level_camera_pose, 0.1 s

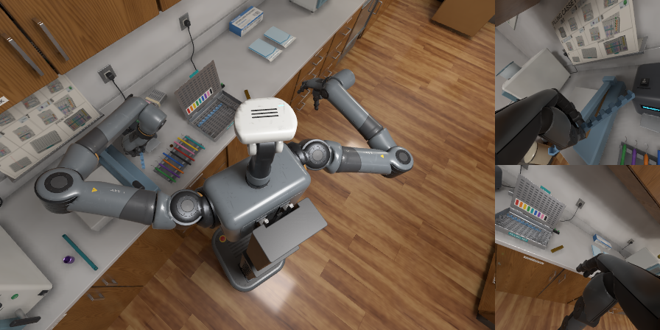R 323 873 778, 0 100 0, -52 0 85, 96, tips 17 -13 122, 29 106 123, 6 107 125, -18 107 121. L -394 870 483, -2 100 0, 95 2 32, 1, tips 16 -37 123, 24 -55 125, 6 -55 124, -14 -43 56. Base. Camera 1121, 4 90 44, 100 -4 0
R581718445500600500448500585096t500500500i500500500m500500500r500500500 L401717371498600500595502532001t500500500i500500500m500500500r500500500 B500500500

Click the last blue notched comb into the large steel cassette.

L409721379498600500597502523000t505469486i499516492m500513493
